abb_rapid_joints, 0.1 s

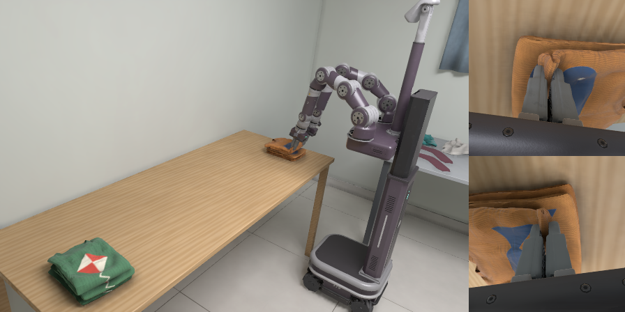R joints -19 48 16 102 4 -2 -75, 471 -47 89, 25 9 -96, -97 0 -25, 7. L joints -16 49 14 104 -2 -2 -73, 473 70 88, 25 -7 -97, 97 0 25, 8. Torso joints 772. Base. Camera -425 1963 920, 53 -75 -41, -80 -60 7
T_ROB_R: MoveAbsJ [-19.2,48.0,16.1,102.2,3.5,-1.7,-75.0], vmax, fine, tool0;
T_ROB_R: g_MoveTo 7.4;
T_ROB_L: MoveAbsJ [-16.1,48.8,14.3,104.2,-1.9,-2.2,-72.7], vmax, fine, tool0;
T_ROB_L: g_MoveTo 7.7;
Set_torso [772.3];
Set_base [0.0,0.0,0.0];

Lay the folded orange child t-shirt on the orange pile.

T_ROB_R: MoveAbsJ [-18.8,44.1,17.4,105.4,-2.5,-6.2,-69.9], vmax, fine, tool0;
T_ROB_R: g_MoveTo 6.6;
T_ROB_L: MoveAbsJ [-16.1,45.1,15.4,107.3,3.1,-6.4,-77.6], vmax, fine, tool0;
T_ROB_L: g_MoveTo 7.1;
Set_base [-0.1,0.0,0.0];
